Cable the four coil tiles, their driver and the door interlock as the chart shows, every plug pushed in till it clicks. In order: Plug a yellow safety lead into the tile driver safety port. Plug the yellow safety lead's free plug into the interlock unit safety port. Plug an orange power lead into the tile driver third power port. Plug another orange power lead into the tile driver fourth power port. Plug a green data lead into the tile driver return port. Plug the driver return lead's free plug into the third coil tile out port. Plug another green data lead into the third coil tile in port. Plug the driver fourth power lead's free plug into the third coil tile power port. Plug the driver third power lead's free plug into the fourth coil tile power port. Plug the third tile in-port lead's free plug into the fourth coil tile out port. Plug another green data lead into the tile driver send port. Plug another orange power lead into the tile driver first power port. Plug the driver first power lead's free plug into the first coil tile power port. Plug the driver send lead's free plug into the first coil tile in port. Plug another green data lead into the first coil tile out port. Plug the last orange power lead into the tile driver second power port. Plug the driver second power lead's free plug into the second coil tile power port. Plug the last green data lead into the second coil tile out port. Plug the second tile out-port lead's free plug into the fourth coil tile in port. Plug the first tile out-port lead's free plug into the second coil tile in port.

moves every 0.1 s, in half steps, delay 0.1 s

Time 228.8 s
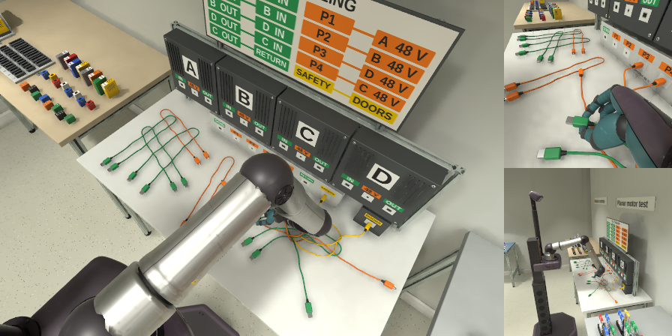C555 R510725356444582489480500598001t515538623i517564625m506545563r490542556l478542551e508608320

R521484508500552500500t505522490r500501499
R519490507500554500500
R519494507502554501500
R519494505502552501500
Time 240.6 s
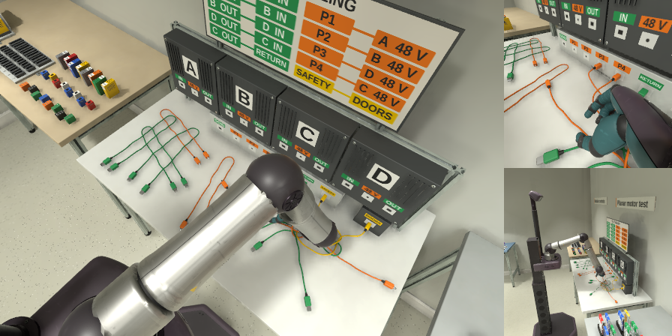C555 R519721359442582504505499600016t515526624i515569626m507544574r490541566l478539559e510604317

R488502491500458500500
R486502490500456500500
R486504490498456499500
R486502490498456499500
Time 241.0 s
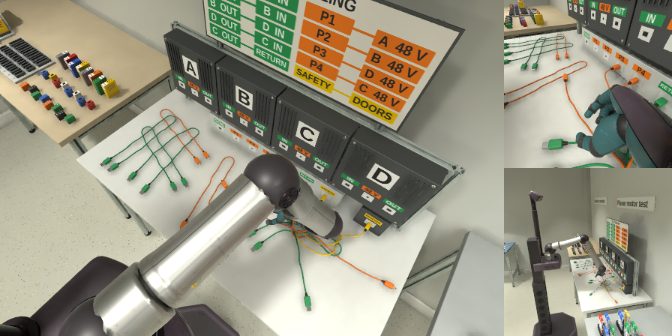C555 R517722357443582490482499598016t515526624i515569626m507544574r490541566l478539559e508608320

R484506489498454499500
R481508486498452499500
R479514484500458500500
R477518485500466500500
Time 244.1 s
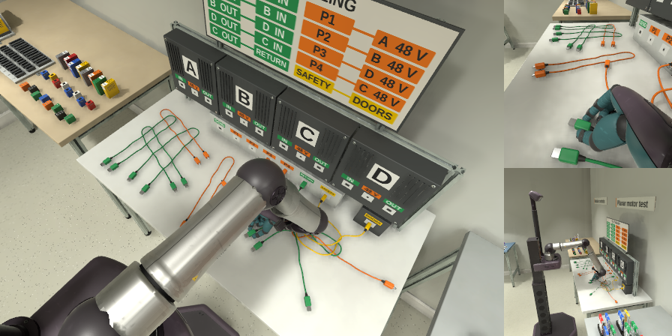C555 R506735349450582471450500586005t516531625i516559626m507544574r490541566l478539559e505621326

Rt501522492m500500497r500500497l501501497
R499502498i503480492m500500497r500500497
Rm500500497l501501498
Rm500500497r500500497l500500498
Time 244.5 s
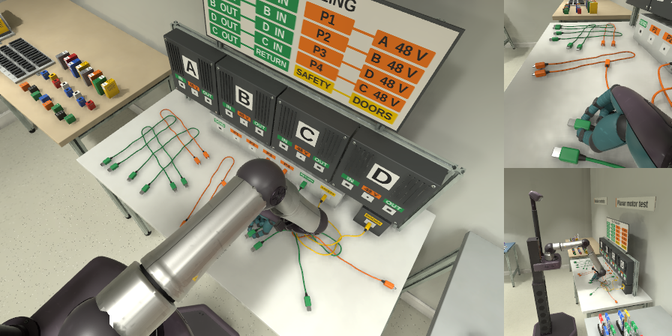C555 R506736349450582471450500586004t516532624i517559626m507544570r490541562l479540556e505621326

Rm500500497l500500498
Rm500500497r500500497l500500498
hold
R497494497t502525490i505476489m500500497r499501497l500501498
R495482496t502526490i505475489m500500497e501482496
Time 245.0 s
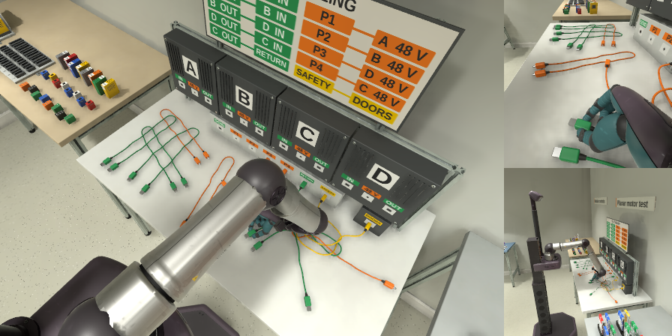C555 R506736349450582471450500586004t516532624i516558626m507544566r491541558l479540553e505621326

R480468490l500501498e497460495
R458454478t501519494i503481493m500501498r500501499e488438499
R431454465t501512496i502488496e479428502
R406458456r500502499e474426503
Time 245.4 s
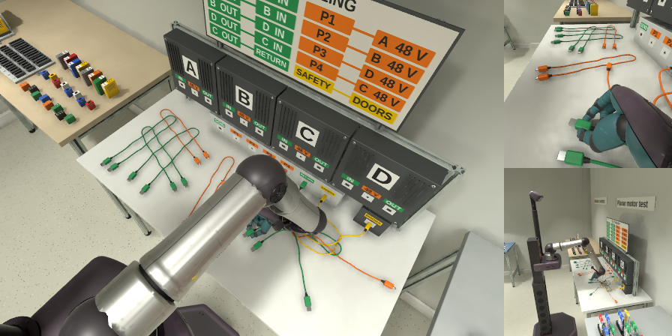C555 R502731347450582471450500587004t516533624i516559626m507545563r490542556l478542551e504613326

R403466453500504500500t501514496i502486495
R414472458500510500500t502517495i503484494
R438474469500518500500t501515496i502486495
R464476480499528502500t501513496i502488496
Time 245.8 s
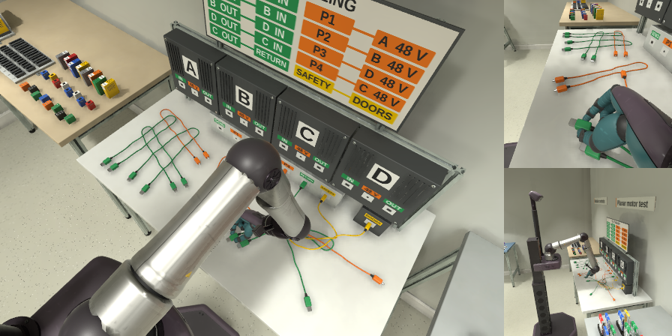C555 R488726341450582473453500588005t516532624i516559626m507545563r490543556l478542551e501602325

R492476492499538502500
R514478502499544502500
R529478508500548500500
R538478512500550500500
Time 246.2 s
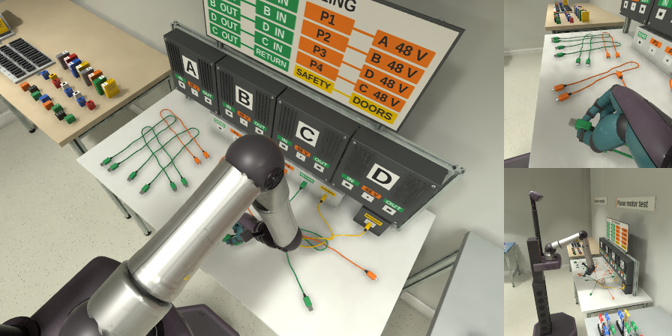C555 R487722340445581483471500596005t516532625i516559626m507545563r490543556l478542551e503597320

R539478515500552500500
R541478515502552501500
R541480515502552501500
R542480514500552500500
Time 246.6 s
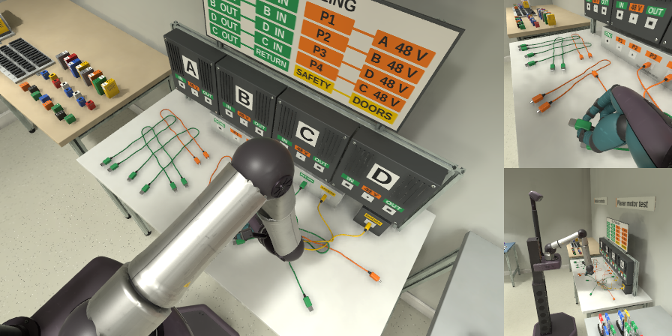C555 R493719343442581499499500600005t516532624i516559626m507545563r490543556l478542551e506594315

R542480514500552500500
R539480515500552500500
R539478515502552501500
R539478515500550500500
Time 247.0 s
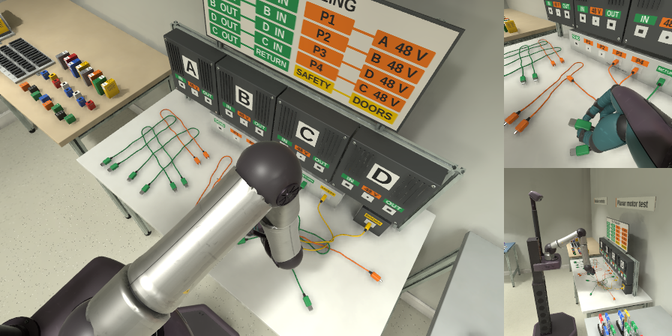C555 R499716347444581516527500596005t516532624i516559626m507545563r490543556l478542551e507590311

R539480515500550500500
R539480515501550498500
R537480516500552500500
R538478514500552500500
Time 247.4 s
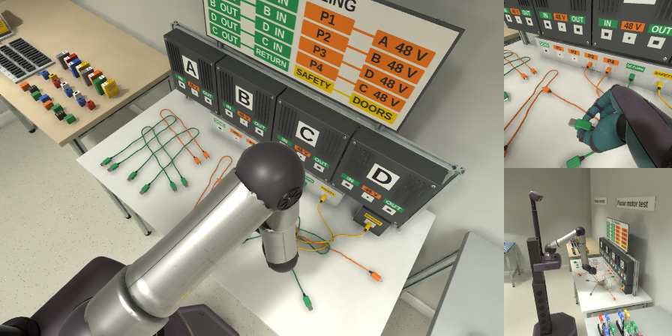C555 R506713350450581531552500585005t516532624i516559626m507545563r490543556l478542551e506586308

R537478516500552500500
R535480516500550500500
R537480516501550498500
R535480516500552500500
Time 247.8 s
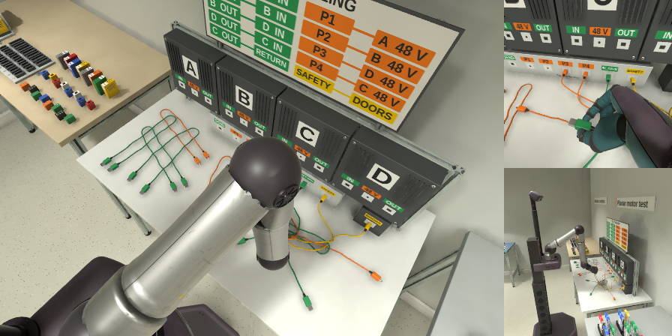C555 R512710354460581543574500568005t516532624i516559626m507545563r490543556l478542551e503582309

R537478516501552498500
R535478518500552500500
R535480518500552500500t502513496
R536480518502552501500t502516495i502485495
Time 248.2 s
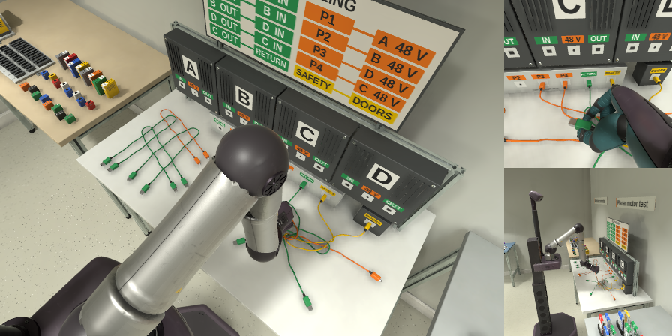C555 R519707357474581553590500544005t516532624i516559626m507545563r490543556l478542551e498579312

R536480518501552498500t502514495i502487495
R536478518501550498500t502517495i503484494
R534478520501550498500t502519494i503481493
R536478520500552500500t502521492i504479491
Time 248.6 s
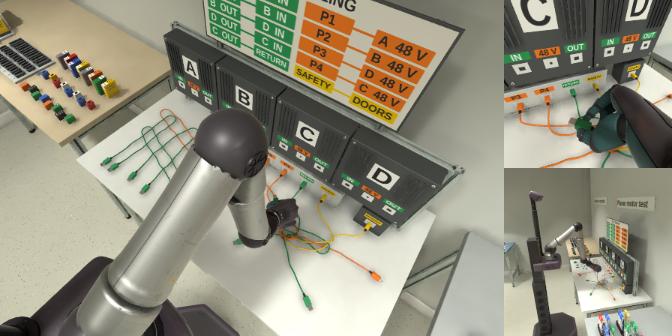C555 R525704360490581558598500518005t517533624i516559626m507545563r490543556l478542551e490577317

R536478520500552500500t502524491i504477490
R536478520500552500500t502526490i505474489
R536478520501552498500i502474488
R536480520501552498500t503525490
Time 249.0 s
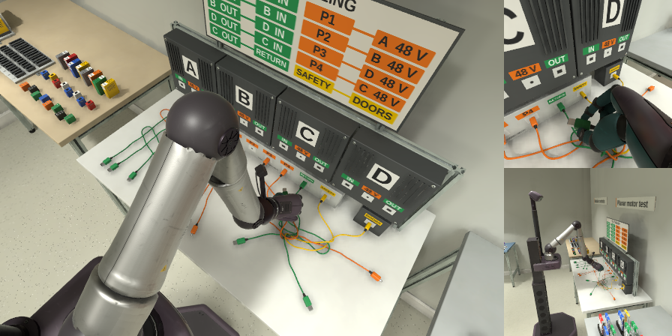C555 R532700364506581559599500490004t516533624i518559626m507545563r490543556l478542551e479576324

R536480520501552498500i504474488e401518558
R536480520500552500500
R537478525500550500500e407532553
R539478533502546499500e444530539
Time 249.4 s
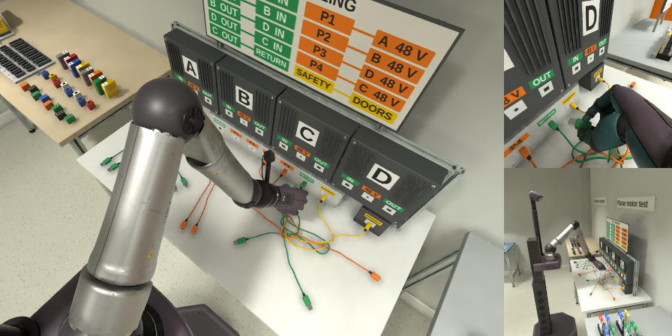C555 R538697367523581554593499462004t516533624i516559626m507545562r490543556l478542551e464579332

R541484540502540499500e490526520
R546492544502534501500t504524491i505476490e526526509
R546500544499526502500t503516495i503483494
R542504543t502512497i502488496
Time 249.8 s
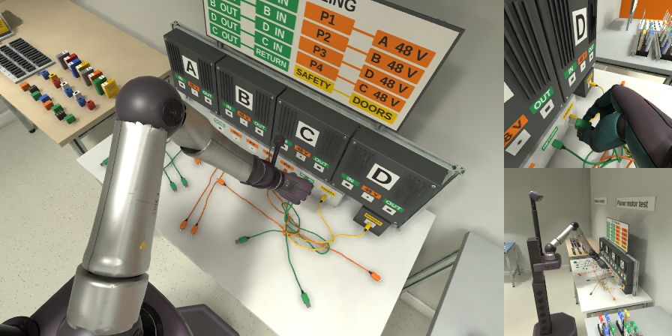C555 R546695374535580549583499444004t517533624i516559626m507545562r490543556l478542551e464583334

R534506536499508502500
R521504522
hold
R506500502
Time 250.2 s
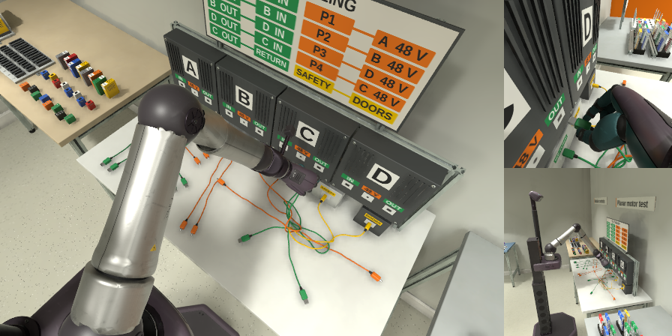C555 R551696379536581547580499440005t517532625i516559626m507545562r490543556l478542551e469586335

hold
hold
hold
hold
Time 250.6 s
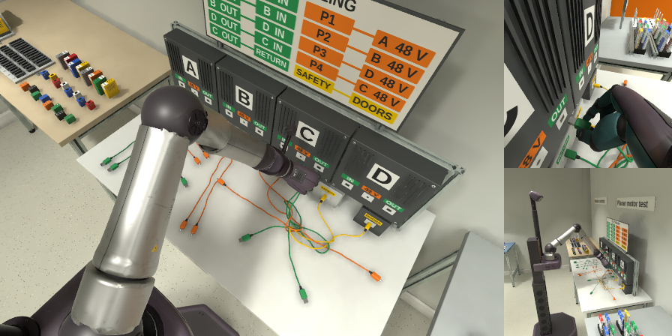C555 R551696380536581547580499440005t517532625i516559626m507545562r490543556l478542551e470586335

hold
Rt500512496
hold
R501498498498500499500
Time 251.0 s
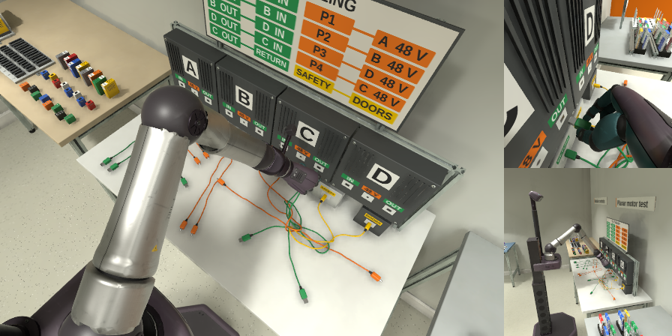C555 R551696380536581547580499440005t517532625i516559626m507545562r490543556l478542551e470586335

R506498502495498503500
R509498506492494506500
R512498509490492508500
R512498509490492508500
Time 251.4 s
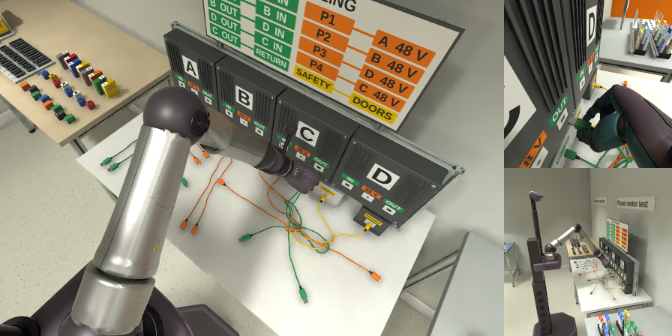C555 R552696381534582545581499441005t517532625i516559626m507545562r490543556l478542551e472586334

hold
R506498502
hold
hold
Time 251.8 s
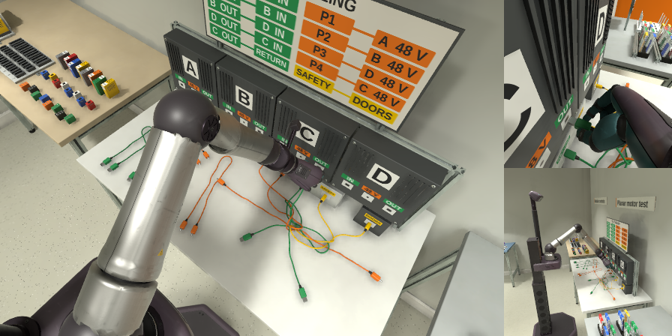C555 R553696382531585543582499443005t517532625i516559626m507545562r490543556l478542551e475586333

hold
hold
hold
hold
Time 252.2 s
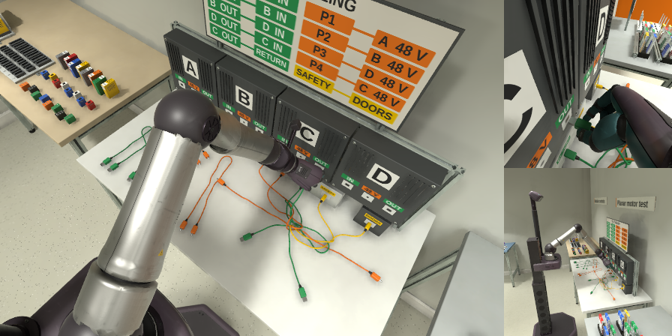C555 R553696382531585543582499443005t517532625i516559626m507545562r490543556l478542551e475586333

hold
hold
hold
R499498498500502500500
hold
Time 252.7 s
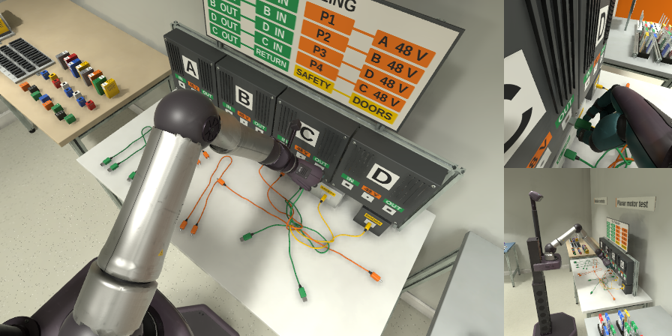C555 R553696382531585543582499443005t517532625i516559626m507545562r490543556l478542551e475586333

R502498501
R505500504502502501500
R509500506
R508498508t499512496i502487495
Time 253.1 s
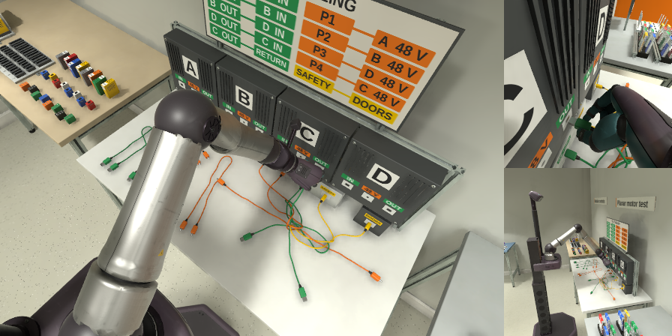C555 R553696382531585543582499442005t517532625i516559626m507545562r490543556l478542551e476586333

R507498506
hold
R502498501
hold
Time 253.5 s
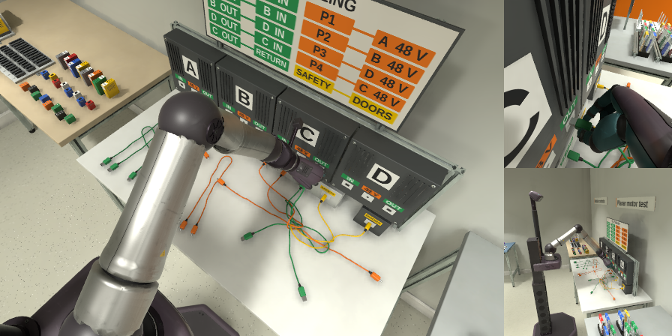C555 R554696383531585543581499442005t515532624i516559626m507545562r490543556l478542551e476587333

Rt502515496i503484495
Rt502517494i503482493
Rt503522492i504477491
R501496502t503527489i505472487
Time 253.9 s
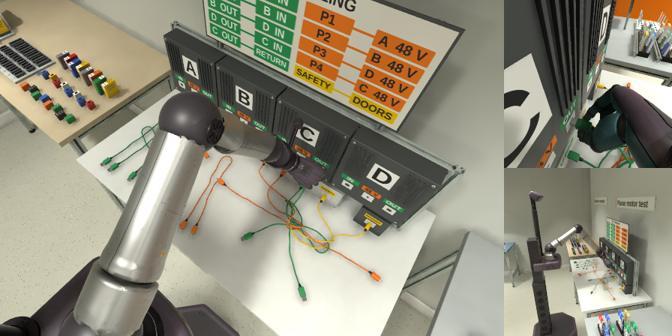C555 R554696383531585543581499442004t515533624i516559626m507545562r490543556l478542551e476587333

R503496505t504530487i506469484
R502496509
R503496511
R504496516
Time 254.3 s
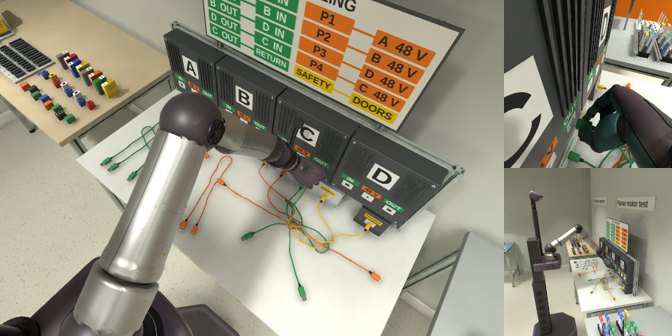C555 R555696384531585543581499442003t514534624i516559626m507545562r490543556l478542551e477587333

R505498518
R505498520
R504498522
R504498522
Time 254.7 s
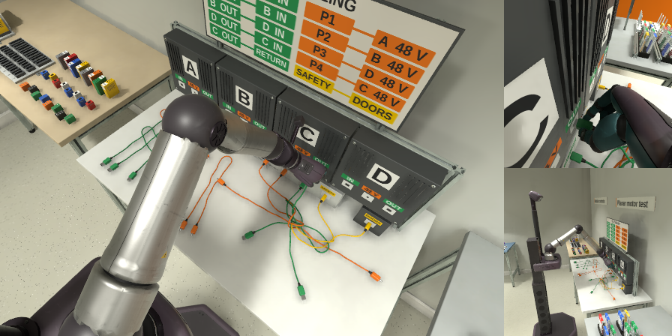C555 R555696385532585542581499441003t513534624i515560626m507545562r490543556l478542551e478588333

R504498522t507528488
hold
R502498515
hold
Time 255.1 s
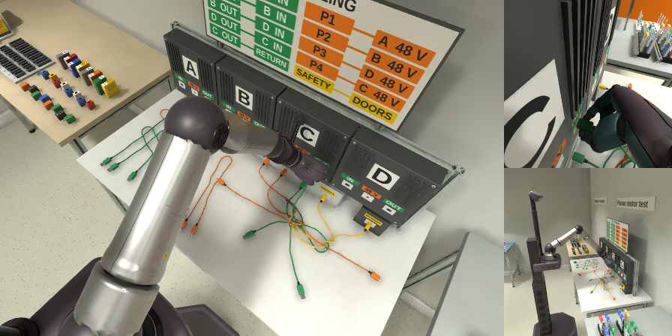C555 R556696386532585542581499441003t514535624i515560626m507545562r490543556l478542551e479589333

hold
hold
R501498504t504515495i503483494
R499498498t500501500i500499500
R499498496t500498500i500502500
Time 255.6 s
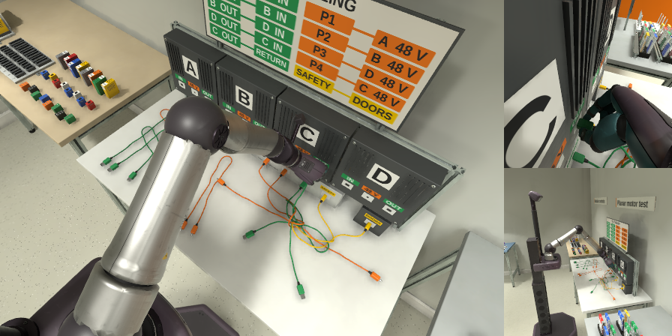C555 R556696386532585542581499441004t514534624i515561626m507545562r490543556l478542551e478589333

R497498495t500496500i500503500
R495490488t501491500i500507499m500500502r500499502l500499501
R487480480i500507499m500497504r500496503l501497503
R474466466t501495500i500505499m500499505r500499505l501498505
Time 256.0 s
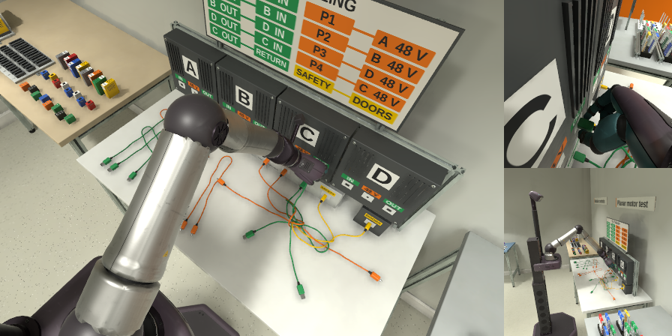C555 R555695386531585543582499442013t514528624i515566626m507545563r490542557l478541551e477587332

R459458453i500501500m499500506r500499504l500499504e461446483
R444458439500498500500m499500506r500501505e448438479
R434464432500496500500i500499500m500500506r500499505l500501503
R433480434500490500500m500499504
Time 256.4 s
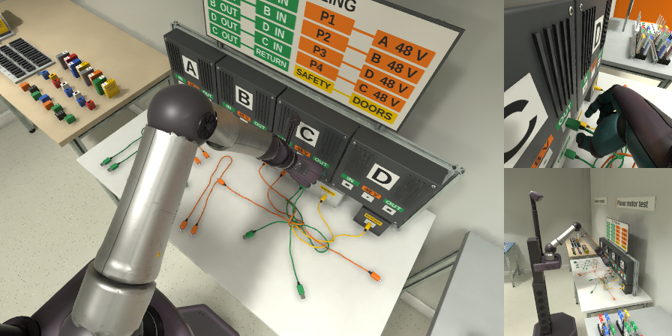C555 R549689379531585543582499443016t515525624i515570626m506543571r490541563l478539556e470578329

R439496444500482500500m500500502r500500502l501500502
R450514457500474500500m500500501r500500501l500500501
R461524469500470500500
R468530475500466500500l500499501
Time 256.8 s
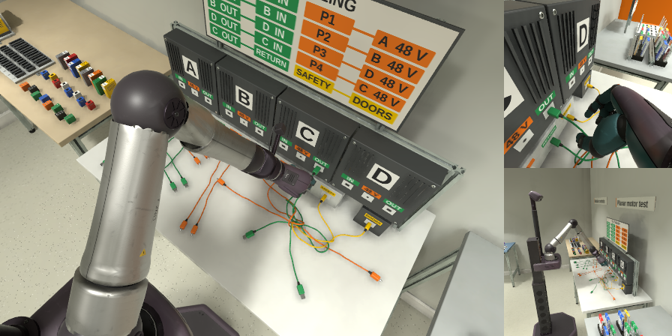C555 R540689371527584546587499451016t515525624i515569625m506543574r490540566l478540558e462574328

R471532478500462500500
R473534478502458501500
R474532481502454501500
R478528483504452501500
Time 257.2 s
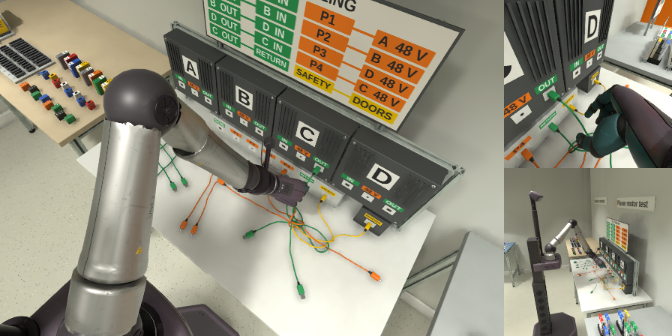C555 R535694368518584550595498470016t515525624i515569625m506543574r490540566l478539559e467574327

R478524488504452501500
R480522490504454501500
R482520491502454501500
R484518491502454501500
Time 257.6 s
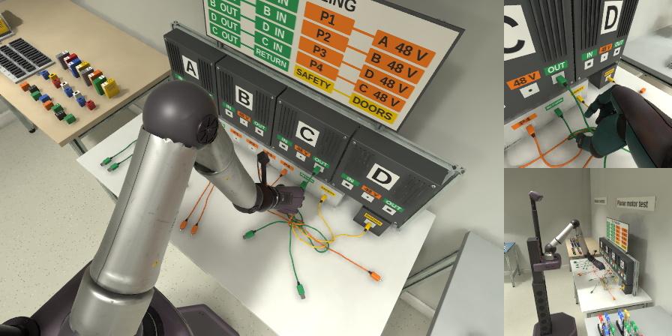C555 R531699366504584554600499494016t515525624i515569625m506543574r490540566l478539559e481574320

R484518489502456501500
R486516490501456502500
R486516490501456502500
R488516491502456501500
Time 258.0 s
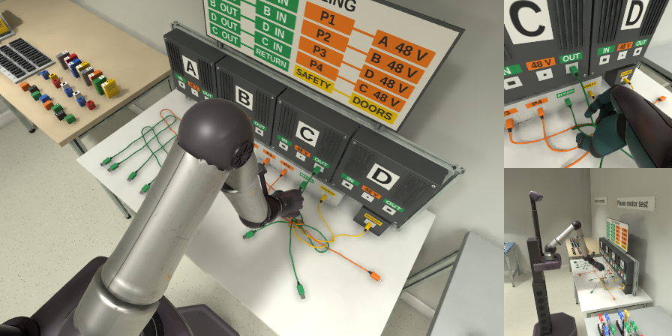C555 R528702365490584554598499518016t515525624i515569625m506543574r490540566l478539559e493575313

R488516491502456501500
R488516492502456501500
R488516492502456501500
R489514493502458501500
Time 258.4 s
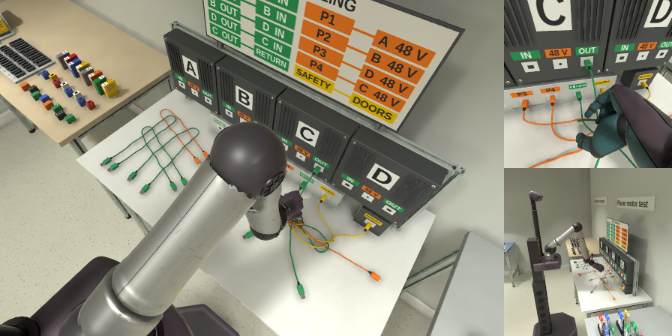C555 R526705364478584550591500541016t515525624i515569625m506543574r490540566l478539559e502578305

R489514493502458501500
R489514493500458500500
R489514493500456500500
R488514492500456500500
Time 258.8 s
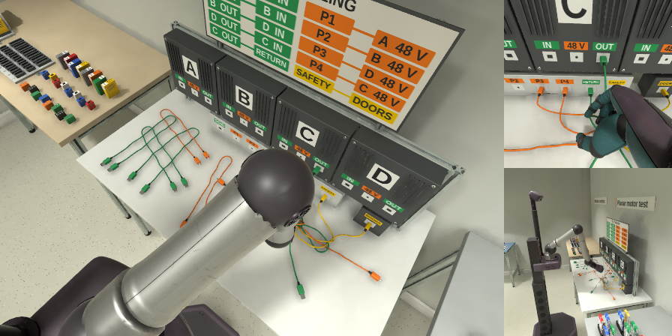C555 R524707363466583544579500561016t515525624i515569625m506543574r490540566l478539559e510582298

R489514493502456501500e535528464
R489514493502458501500e530528475
R489514495499458502500
R489512495499458502500
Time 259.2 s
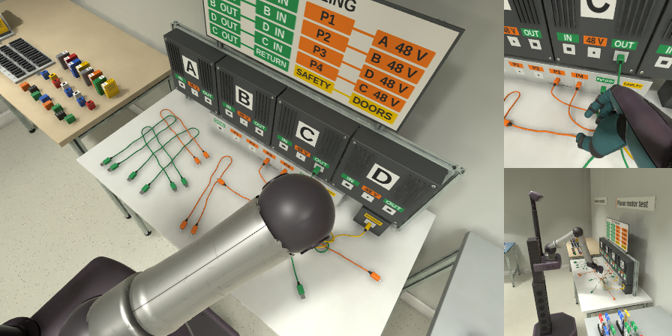C555 R522709362457583536563499578016t515525624i515569625m506543574r490540566l478539559e515586293

R489514495500456500500
R489514495500456500500
R487514494500456500500
R487512494500456500500
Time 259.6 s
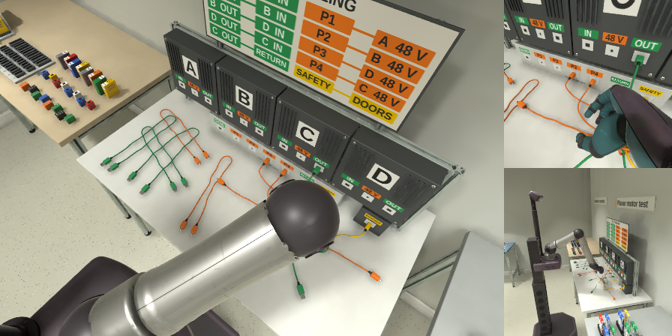C555 R520712361450583524543499590016t515525624i515569625m506543574r490540566l478539559e516590296

R487512494499458502500
R487512494499458502500
R486512496499458502500
R486514496500456500500
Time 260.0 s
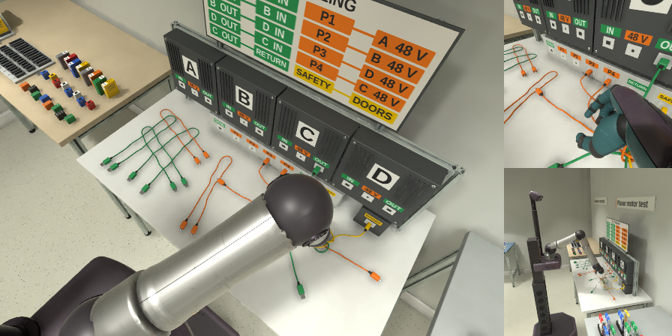C555 R518714360445583512521500598016t515525624i515569625m506543574r490540566l478539559e516594301

R488512497500456500500e498534531
R488512497500456500500e498534529
R488510497500458500500
R488512497500458500500
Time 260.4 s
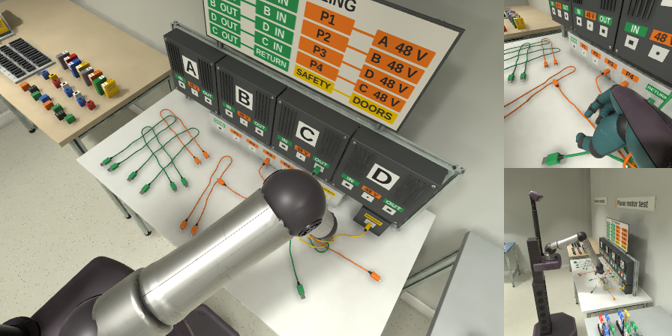C555 R516716359443582499497500600016t515525624i515569625m506543574r490540566l478539559e515599306

R488512497500458500500
R486512496500458500500
R486510496498458499500
R486510496498456501500
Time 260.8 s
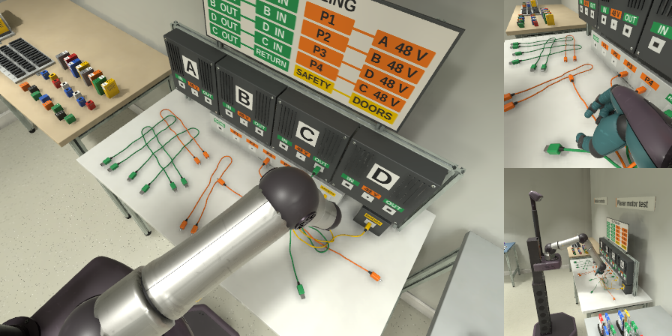C555 R514718358445582486474500597016t515525624i515569625m506543574r490540566l478539559e514604311

R488510499499456502500
R486510498499456502500
R486512496500456500500e488538528
R483514493500454500500e488540528
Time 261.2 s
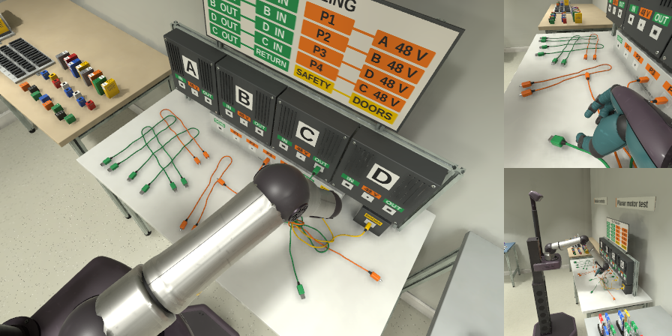C555 R513720357450582473452500588016t515525624i515569625m506543574r490540566l478539559e512610316

R481518493500452500500
R480524490500456500500e479546538
R480526488500464500500e475540539
R481526486e478532533
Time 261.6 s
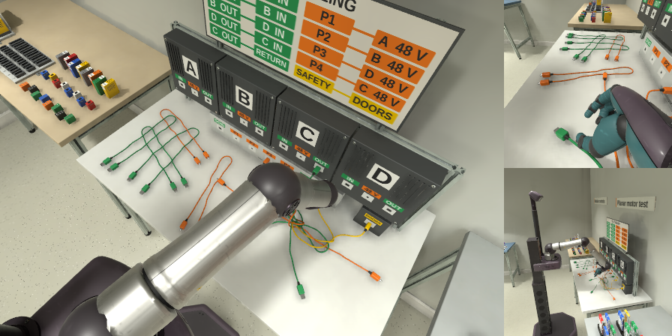C555 R510723356458582461432500573016t515525624i515569625m506543574r490540566l478539559e509616321

R485524488500488500500e486522519
R491518489
hold
hold
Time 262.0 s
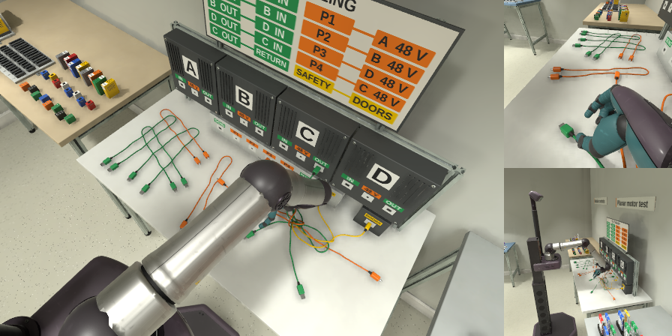C555 R508727354461582458427500568016t515525624i515569625m506543574r490540566l478539559e507619323

hold
hold
R498500493500508500500
R497504489500516500500
R497506482500528500500
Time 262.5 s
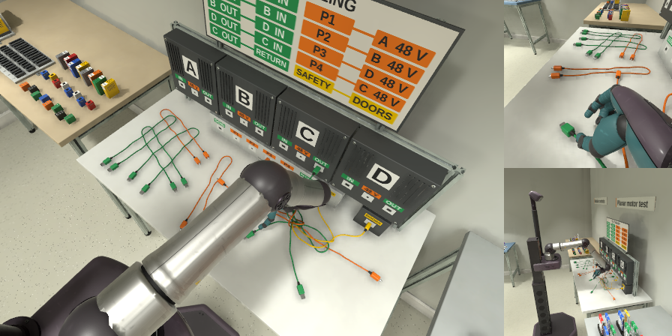C555 R508727354461582459428500569016t515525624i515569625m506543574r490540566l478539559e508618323

R498510479500538500500
R497510474500544500500
R497512474500546500500
R494514476500544500500
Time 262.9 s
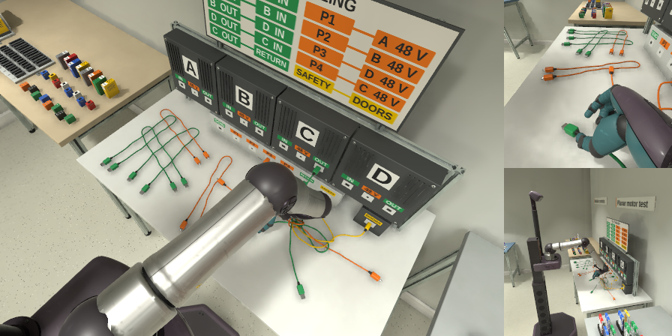C555 R507729351453582467443500582016t515525624i515569625m506543574r490540566l478539559e511614318

R490518476500540500500e527488464
R484526477500530500500
R480530482
R483526487500508500500
